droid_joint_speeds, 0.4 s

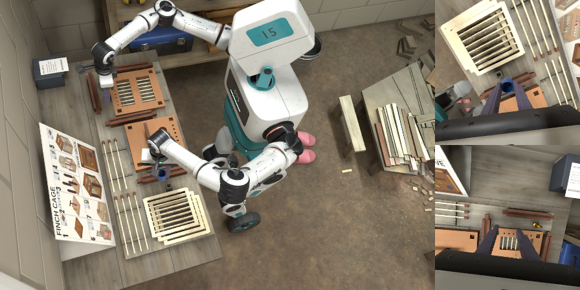R joints 103 34 -100 70 -85 91 -143, 589 -264 1002, 8 -7 -99, -4 -100 7, 50. L joints 116 26 -119 97 -66 73 -47, 458 121 958, -3 1 -100, 95 -30 -3, 33. Torso joints 363. Base. Camera 612 706 2328, -26 -41 -87, -94 32 12

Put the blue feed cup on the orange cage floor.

[-0.22, -0.34, 0.06, -0.23, 0.10, -0.08, 0.02, 0.61, 0.11, -0.43, 0.25, 0.06, 0.17, 0.06, 0.07, 0.76, -0.003, 0.000, 0.000, 0.000]
